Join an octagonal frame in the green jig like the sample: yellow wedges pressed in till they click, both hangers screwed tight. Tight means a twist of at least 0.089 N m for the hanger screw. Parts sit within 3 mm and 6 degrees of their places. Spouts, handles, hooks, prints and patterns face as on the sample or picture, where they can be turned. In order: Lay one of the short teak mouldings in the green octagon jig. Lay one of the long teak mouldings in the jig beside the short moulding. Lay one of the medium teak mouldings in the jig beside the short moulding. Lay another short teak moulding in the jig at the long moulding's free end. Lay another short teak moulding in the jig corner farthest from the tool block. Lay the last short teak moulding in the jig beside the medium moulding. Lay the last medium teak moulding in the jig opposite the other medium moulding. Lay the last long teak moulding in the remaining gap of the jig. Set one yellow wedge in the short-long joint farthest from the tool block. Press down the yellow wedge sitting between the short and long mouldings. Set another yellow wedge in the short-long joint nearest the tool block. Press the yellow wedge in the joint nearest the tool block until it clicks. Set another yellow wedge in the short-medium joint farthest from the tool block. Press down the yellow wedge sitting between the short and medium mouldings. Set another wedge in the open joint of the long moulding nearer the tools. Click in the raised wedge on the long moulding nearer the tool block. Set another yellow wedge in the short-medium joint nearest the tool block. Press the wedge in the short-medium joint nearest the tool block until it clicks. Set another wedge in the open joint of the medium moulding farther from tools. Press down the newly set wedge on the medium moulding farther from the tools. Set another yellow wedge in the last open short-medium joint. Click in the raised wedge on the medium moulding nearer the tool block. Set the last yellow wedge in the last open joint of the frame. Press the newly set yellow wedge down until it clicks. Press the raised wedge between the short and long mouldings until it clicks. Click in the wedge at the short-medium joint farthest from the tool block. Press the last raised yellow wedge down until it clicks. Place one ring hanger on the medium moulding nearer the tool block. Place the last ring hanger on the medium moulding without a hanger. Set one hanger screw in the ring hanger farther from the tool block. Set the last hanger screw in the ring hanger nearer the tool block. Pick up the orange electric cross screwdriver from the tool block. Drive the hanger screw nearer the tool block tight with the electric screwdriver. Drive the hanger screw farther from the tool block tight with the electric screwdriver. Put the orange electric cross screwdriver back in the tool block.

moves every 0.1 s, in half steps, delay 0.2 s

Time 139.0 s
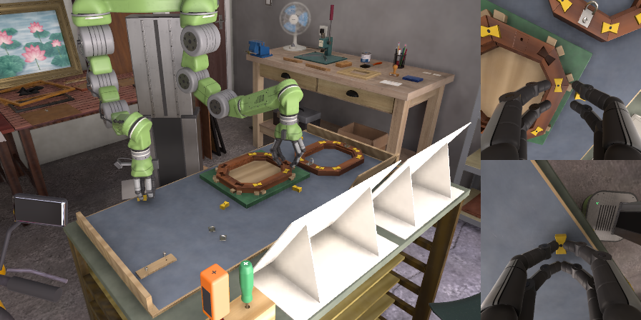C528 R417677533500600500494500600004t518490646i518511646m482505643r482495643e380628599 L540663563502600498589498454032t519524646i518476647m482476646r482524647e481624610

R497444503i500478490m500488494r500512494
R499460502t500514493i500479490
R498478501
Rm500489494r500511494
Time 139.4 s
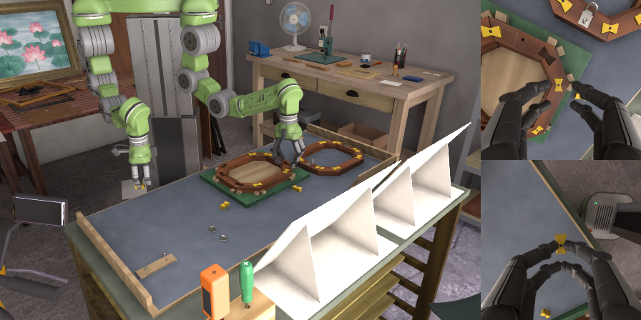C528 R417665533500600500494500600005t518490646i518511646m482505643r482495643e380623598 L540663564502600499589498454032t519524646i518476647m482476646r482524647e481624610

hold
hold
B500500501
B500499508
